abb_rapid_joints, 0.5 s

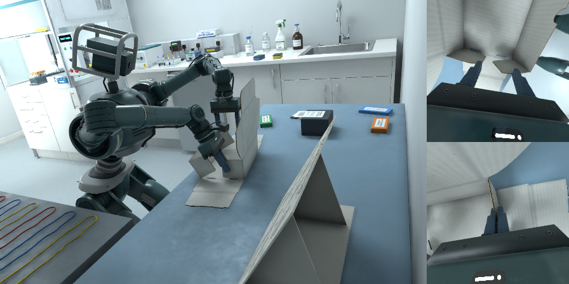R joints 124 42 -125 113 -95 62 -108, 503 -190 47, 42 -2 -91, -4 -100 0, 3. L joints 114 19 -102 87 113 -87 -28, 465 43 100, -1 -1 -100, -100 6 0, 67. Torso joints 243. Base. Camera 792 -1138 546, -30 88 -37, 95 26 -15
T_ROB_R: MoveAbsJ [123.9,42.1,-125.0,112.6,-95.1,61.9,-108.3], vmax, fine, tool0;
T_ROB_R: g_MoveTo 2.6;
T_ROB_L: MoveAbsJ [113.6,18.7,-102.3,87.4,113.0,-86.9,-27.6], vmax, fine, tool0;
T_ROB_L: g_MoveTo 66.8;
Set_torso [243.2];
Set_base [0.0,0.0,0.0];

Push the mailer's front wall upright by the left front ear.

T_ROB_R: MoveAbsJ [123.0,41.8,-125.2,112.0,-94.5,61.8,-109.1], vmax, fine, tool0;
T_ROB_R: g_MoveTo 3.9;
T_ROB_L: MoveAbsJ [111.7,15.5,-104.3,80.1,112.1,-86.0,-32.1], vmax, fine, tool0;
Set_torso [242.2];
